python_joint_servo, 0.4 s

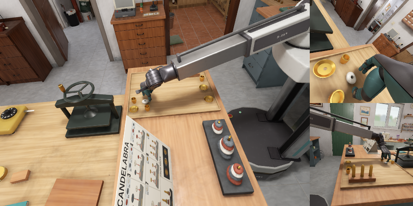R joints -23 79 300 -38 -74 87, 829 221 850, 0 0 -100, 57 -82 0, 49, tips 15 15 122, 23 79 123, 6 79 123, -9 32 78, -18 32 70. Torso joints 697. Base. Camera 612 904 1532, 17 -67 -72, -98 -15 -9
arm.servo_j([-0.407, 1.382, 0.300, -0.660, -1.299, 1.523])
arm.gripper.move(0.049)
arm.move_thumb(0.015, 0.015, 0.122)
arm.move_index(0.023, 0.079, 0.123)
arm.move_middle(0.006, 0.079, 0.123)
arm.move_ring(-0.009, 0.032, 0.078)
arm.move_little(-0.018, 0.032, 0.070)
torso.move(0.697)
base.move(0.000, 0.000, 0.000)

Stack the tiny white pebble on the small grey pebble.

arm.servo_j([-0.409, 1.346, 0.321, -0.663, -1.272, 1.562])
arm.gripper.move(0.041)
arm.move_thumb(0.015, 0.016, 0.122)
arm.move_index(0.024, 0.077, 0.123)
arm.move_middle(0.006, 0.076, 0.123)
arm.move_ring(-0.009, 0.032, 0.077)
arm.move_little(-0.018, 0.032, 0.071)
